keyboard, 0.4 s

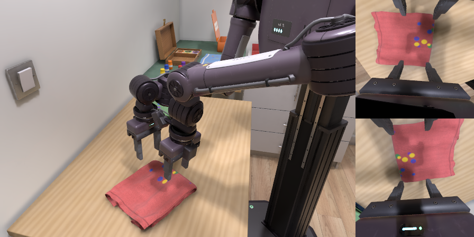R -99 489 637, -1 100 0, -71 -1 -70, 60. L -10 489 549, -12 99 10, 70 2 71, 59. Base. Camera 595, -1 51 86, 100 1 0

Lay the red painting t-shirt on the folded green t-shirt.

R> d17 f17 w16 k1 j1 x13 L> d18 f16 w15 k1 j1 x12
